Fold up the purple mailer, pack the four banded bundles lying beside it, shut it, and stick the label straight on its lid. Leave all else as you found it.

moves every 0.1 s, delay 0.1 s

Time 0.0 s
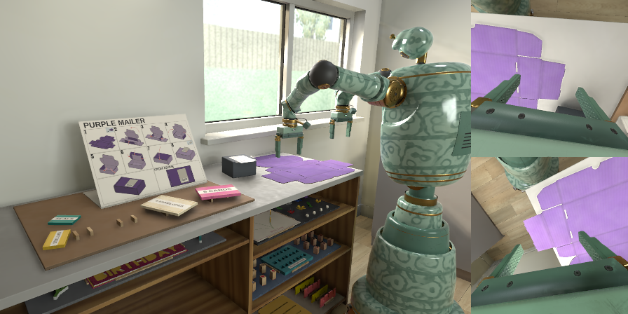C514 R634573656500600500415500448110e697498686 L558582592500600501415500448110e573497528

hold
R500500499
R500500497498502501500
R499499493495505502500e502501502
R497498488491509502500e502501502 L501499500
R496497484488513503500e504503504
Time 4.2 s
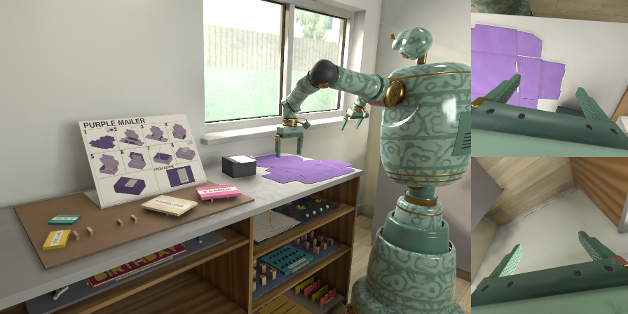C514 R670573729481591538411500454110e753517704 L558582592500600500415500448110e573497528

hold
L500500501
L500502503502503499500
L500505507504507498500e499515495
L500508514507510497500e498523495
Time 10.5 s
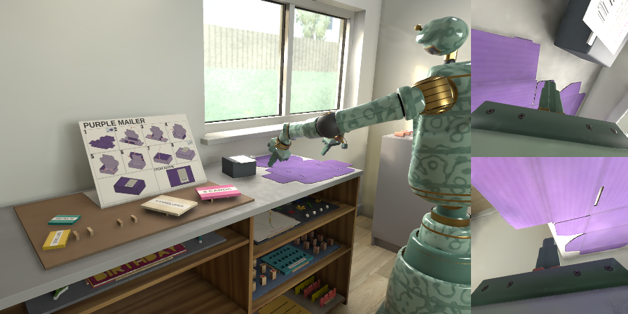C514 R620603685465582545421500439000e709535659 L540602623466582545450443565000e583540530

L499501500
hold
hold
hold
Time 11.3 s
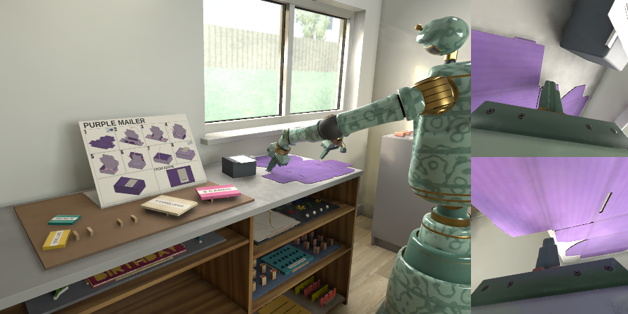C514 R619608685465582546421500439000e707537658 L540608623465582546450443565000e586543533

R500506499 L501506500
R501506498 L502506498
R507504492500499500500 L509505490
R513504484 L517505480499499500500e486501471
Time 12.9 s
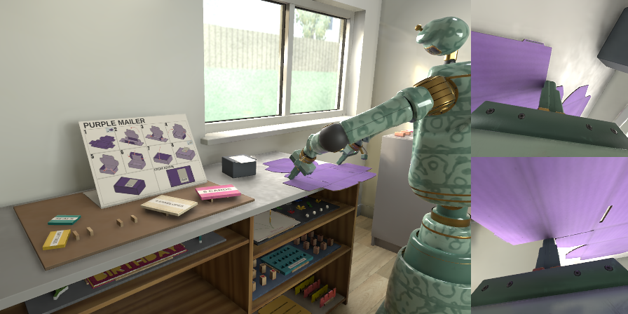C514 R636610663461581544425500434000e722540661 L561609597461581545447441561000e578547502

hold
R500486501 L499488501
R497471505497499499500 L499472506497499498500
R494469509489495501500 L512464510494499494500
R495479507481492503500 L530471508489500490540e495479524
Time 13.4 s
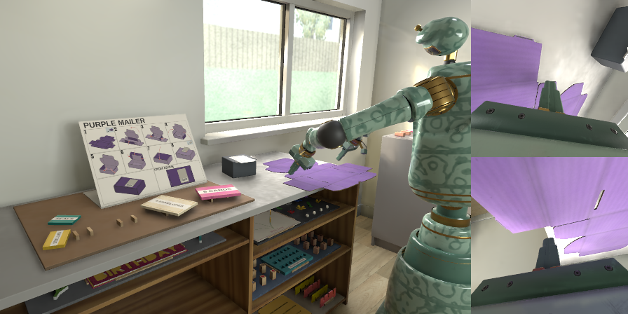C514 R635602664461583541426498433000e723537662 L561602598463583542445444562000e577544503

R493484507478493508500 L542483501491500492540e498486518
R490486507478495511540 L547494491495500496540
R488488508479498513540 L550501484497500498540
R487489509479501515540 L550503483498500499540
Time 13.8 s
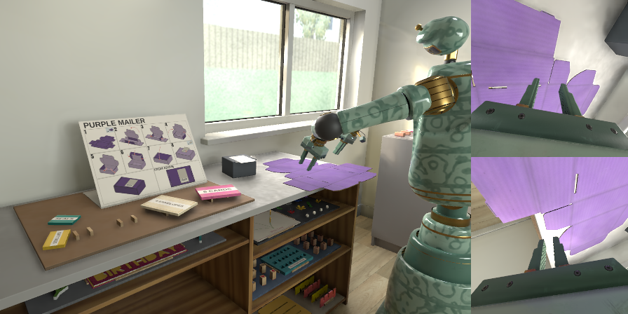C514 R632596667448585509435467432031e730531664 L579596597471590533441456567055e576539509

R486490511479502517540 L550504483499500499526
R486490511480503517540 L550504483
R485490511481504517530 L550503482499500499500
R485490511481504517500 L550503482
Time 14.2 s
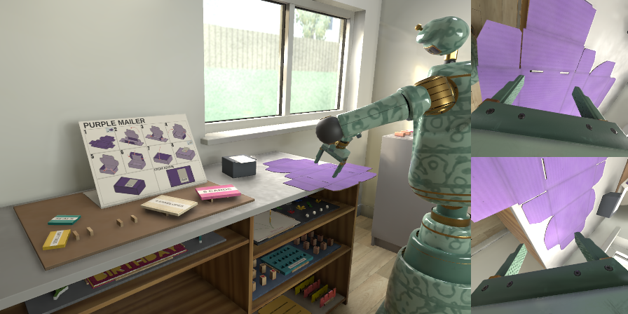C514 R626592672429570488444434449109e733534663 L600598590472590532440457568096e577542510

R486490512480504517500 L550504483499500499500
R486490512480504517500 L548505484
R485490512481504517500 L540511488
R486494510483504516500e481533483 L529519492501500501500
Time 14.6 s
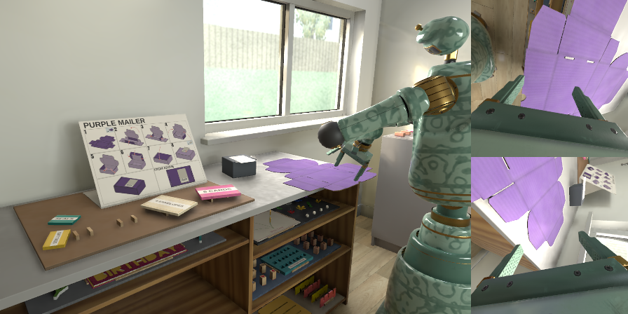C514 R619587678414544475462411475110e730545659 L621600583472591531440458568096e581547517

R487507506487503512500e476533479 L515528498503500502500e512519504
R489520501492502507500e473527479 L506532502504500503500
R492516499e481516486 L502522502
R496507498499501501500 L501509500
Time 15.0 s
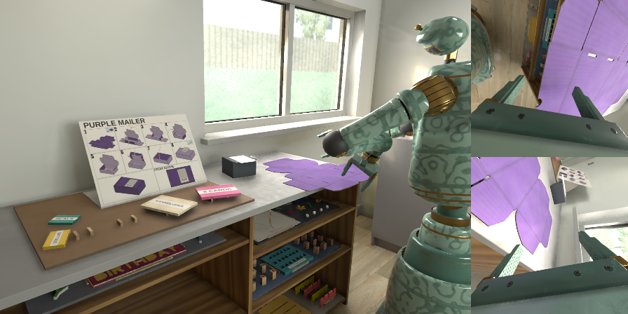C514 R614592680407526473475403492110e720558651 L626612583469588535441453566096e586555519

hold
hold
hold
hold
hold
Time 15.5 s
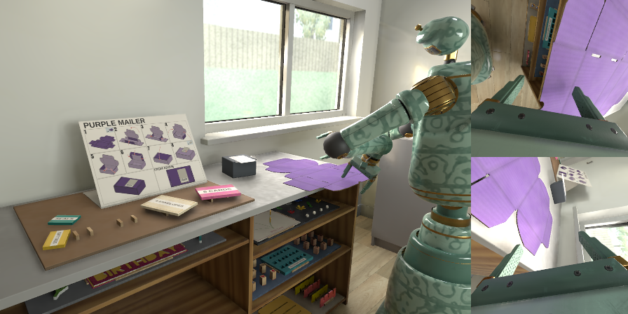C514 R614592680407525473476403493110e718560649 L626612583469588535442453566096e587556519

hold
hold
R501499500
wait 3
R500500498 L501504500
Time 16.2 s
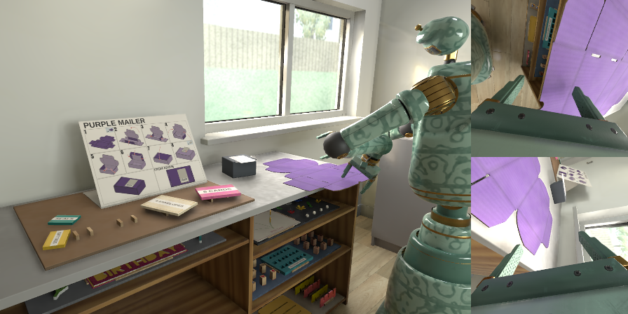C514 R614592680407526473476403493110e719560649 L626612583469588535442453566096e587556519

L501507500
R501501498e498505497 L500508500
R501501498e498505495 L500509500
R500502497e498504498 L500509500
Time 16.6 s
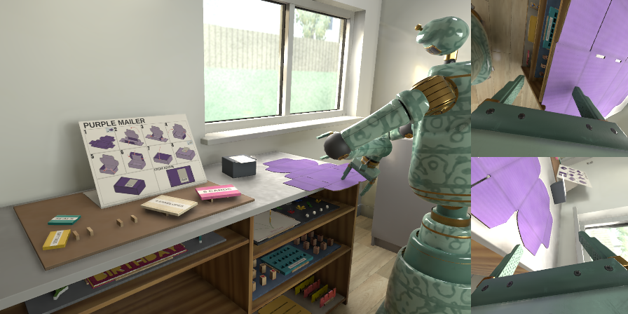C514 R614593679407525473476403493110e719560649 L626615583469588535442453566096e587557519

R498501497e498501499 L501508500
R486501492500499499500e488501498 L500506500500500500500
R472499487e477499495
R465499484500500500500e472498493 L500500499
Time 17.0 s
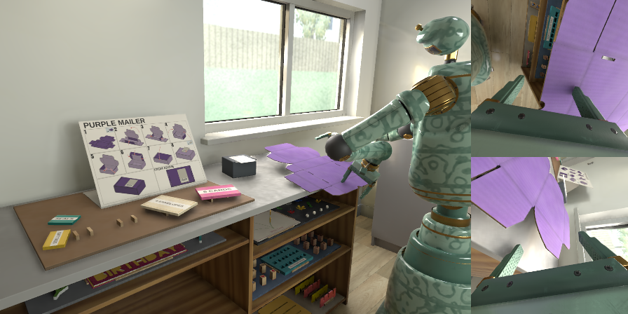C514 R610593677408526472475403493110e716561647 L627618583469588535442453566096e588558518

R467499486
R480500491
L500499499500500500500
L499491501502500502500
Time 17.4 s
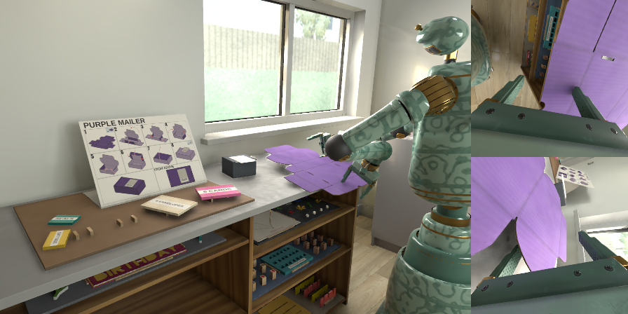C514 R599593672407526472475403493110e705560645 L627618583469588536442452566096e588558518

L497485503504499504500
L490490510507500506500
L484499518509500508500
L481504521510500510500
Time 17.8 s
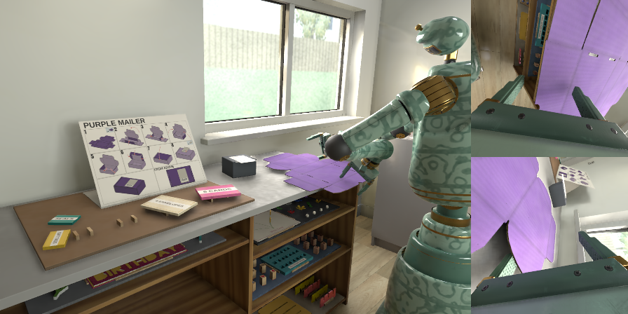C514 R599593672407526473475403493110e706560645 L623614586462582542446443562096e588558518

L482505520510500509500e502500505
L487507514508500507500e501500505
R501499499 L493509508505500504496
R502498498502499503500 L498512504
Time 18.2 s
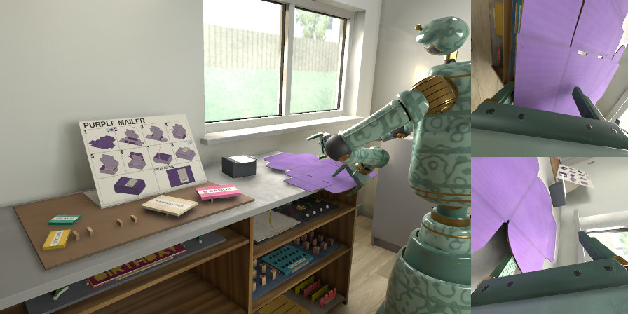C514 R599593672407526473475403493110e706560645 L617617594453572552453430554095e589558520

R503495497504499506500 L499512501500500500495
R503495497505499506500
R502495499505499506500 L500509499496500497494
R502495499505499507500 L500507499494500495500
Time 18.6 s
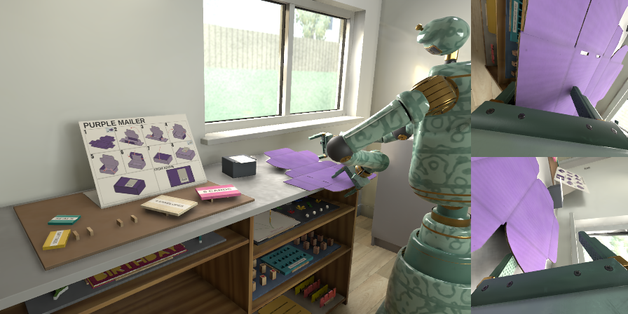C514 R600592671406521473482402486110e708562644 L616618595451568554455427551084e590560520

R503495498505498507500 L501507499493500494497
R503495498505498506500 L501507499491501492500
R503495498505499506500 L501506498489501490497
R503495498505499507500 L501505498487500489500
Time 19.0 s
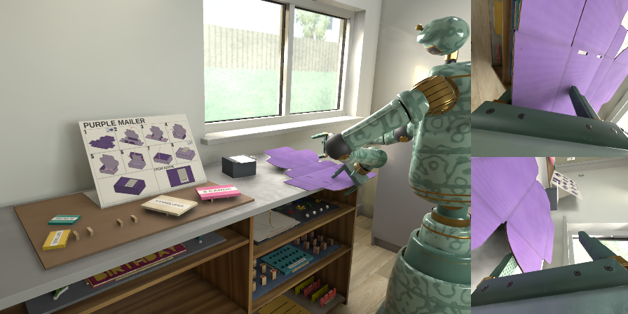C514 R602590670405513472493403479110e709565642 L616617595455574550451433555082e589558521

R503495498505498506500 L502505498487500488500
R502495498505498506500 L502504498487500488500
R502494498505498506500 L501504497486500488496
R502495498505497506500 L501504498485500487500
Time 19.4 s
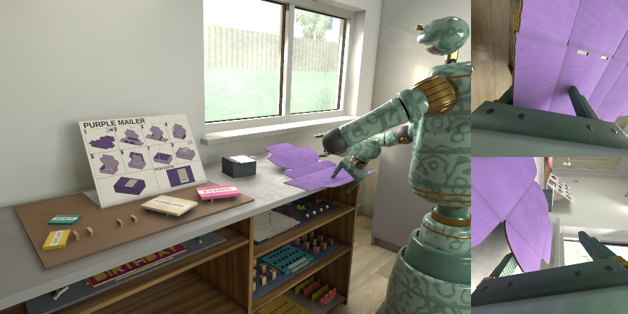C514 R603587669405506471503404471110e710567641 L617616594465585539443447564080e586553522

R503494498505497505495 L501503498484500486495
R503494498505497505500 L500503498483500485500
R503494498505496505497 L500503498482500485495
R502494499505496505500e492499497 L499503498482500485500
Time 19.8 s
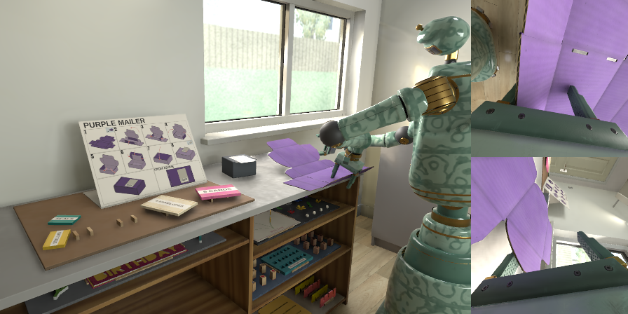C514 R605585668406501467512407464103e709567640 L617613594479595523437469571073e584548525

R502494499506496505496e492500496 L500503498483500485491
R502494498506496505500 L498503500485500486500
R502494498505496505497 L499504499486500487490
R502493498505496505500 L498504501486500488500
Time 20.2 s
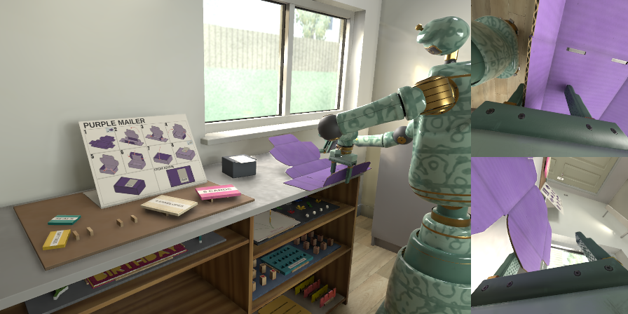C514 R606583667408497461521412457096e707567639 L616611595496600504434494575055e584543530

R502493498506496505497 L499504500486500488492
R502494498506496505500 L497504501487500488500
R503494498505496505496e492497500 L498504501487500488494
R503494498505496505500e492497499 L497504501486500488500
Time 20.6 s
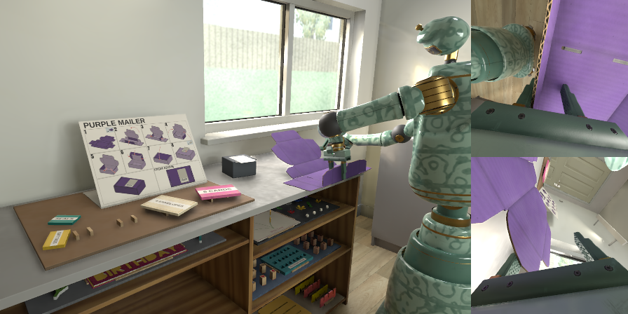C514 R607580666411494455530418452090e705565640 L615609596511599488435517574041e586541535

R502494498505496504500e493496500 L498504501486500488494
R501496499503497503500 L497504502486500489500
L498504501488500489500
R499500500500500500500 L498504501492500492500
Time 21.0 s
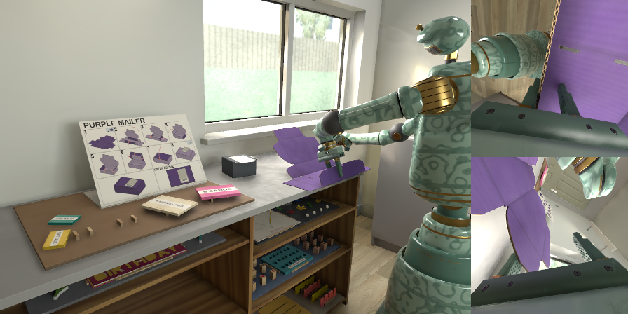C514 R608578665413492451537422449090e702564639 L614608597527592470439540568035e591540543

hold
hold
R500501500
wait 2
R500499499502499500500 L501506499503500503510
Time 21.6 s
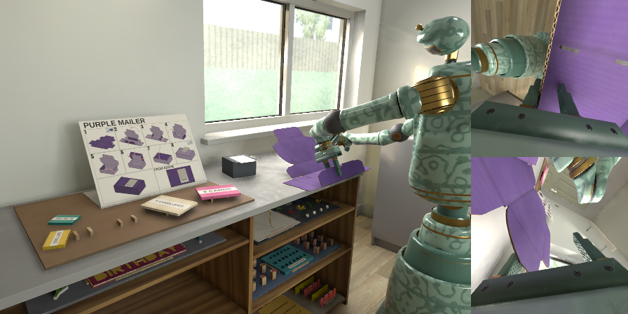C514 R608578665413492451537423448090e702564639 L614608598531589466441546566034e594540547

R501498499505498501495 L501506499507500507518
R501497498506498502500 L501508498509500508500
R500497499505498502494 L501511498508500507507
R500496499505498502500 L502510496508500507500
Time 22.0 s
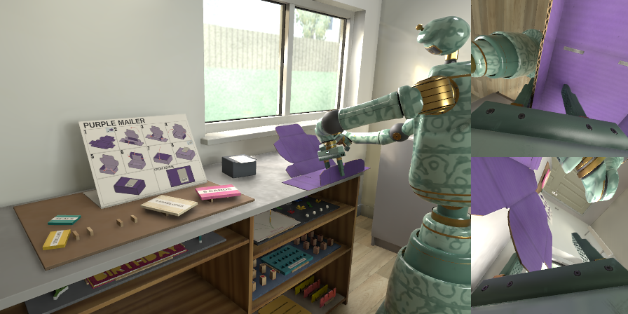C514 R609577664414494449539427444079e702564640 L614607597522595476437533570056e590539542

R500496499505498502495 L503511496508500507508
R500496498506497502500 L504510495507500506500
R500496498506497501494 L503511495506500505507
R500496498505498501500 L504511494505501505500
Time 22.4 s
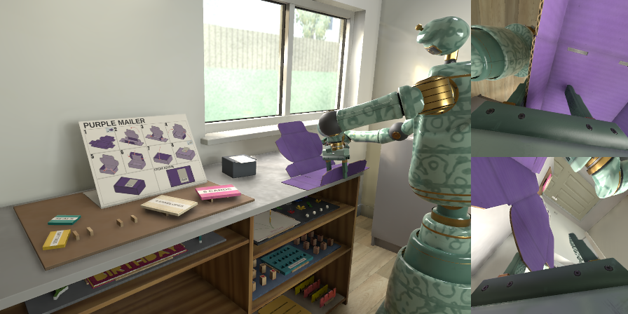C514 R609575664417496445543433440069e702563641 L615609597510599489434515573071e586540536

R501497499505498502495 L503512494505501505506
R501496498506498502500 L504512493504500504500e498504493
R501496498506498502500 L504512494504500503500
R503495496507499503500 L504512494501500501500
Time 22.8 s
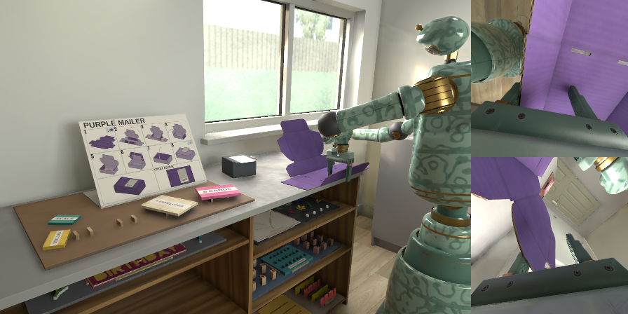C514 R609574663418499443546439435064e702562641 L616610596500600501433499574078e584540533

R505495493508500504492
R506495492509501504500 L503511494
R504496491509501504500 L503511494
R498500481510499505500
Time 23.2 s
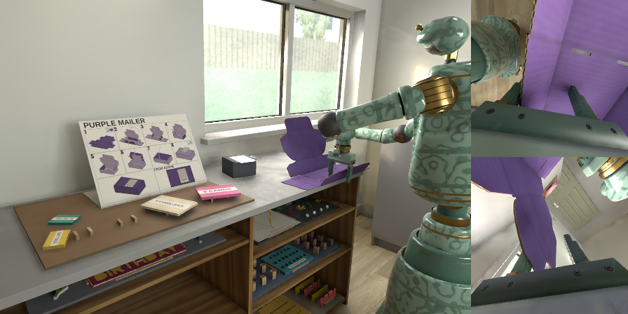C514 R611572660418502443549450428056e706566640 L616611596497600504433495574078e584541532

R492504471512497506482
R496506474512495507500
R504507484511492508488
R509507490510491508500
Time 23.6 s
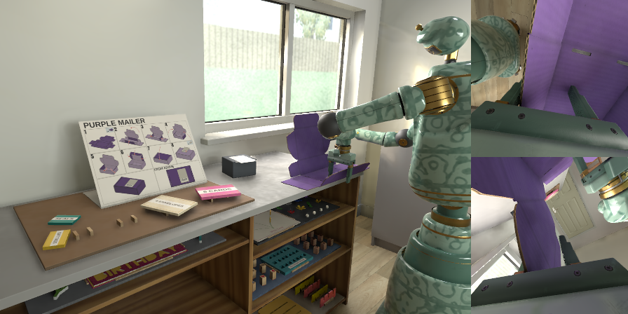C514 R611573651420504440556468424027e708570636 L616611596497600504433495574078e584541531

R509506491510492508500
R506504494506495505500
hold
hold
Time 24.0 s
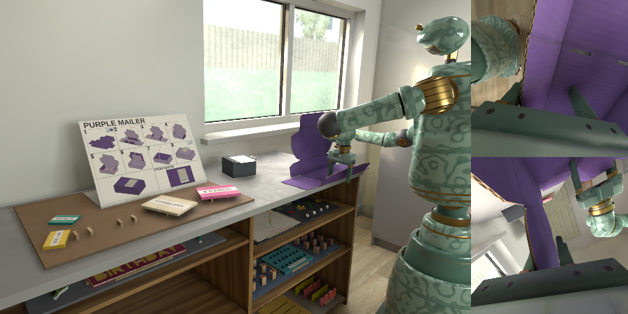C514 R614575648426504433565483426027e708570636 L616611596497600504433495574078e584541531

R500500500500499499487
hold
hold
hold
